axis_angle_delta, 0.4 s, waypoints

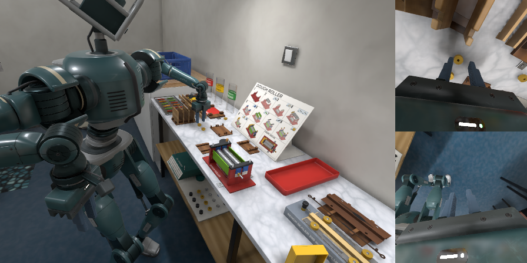R 270 -346 174, 0 1 -100, 26 -96 -1, 25. L 174 539 38, 1 0 -100, 49 87 0, 36. Base. Camera 623 -551 597, -34 81 -48, 91 41 4

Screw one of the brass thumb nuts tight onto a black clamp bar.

left position: -0.3 -0.6 -1.0
base: 0.0 0.0 0.0
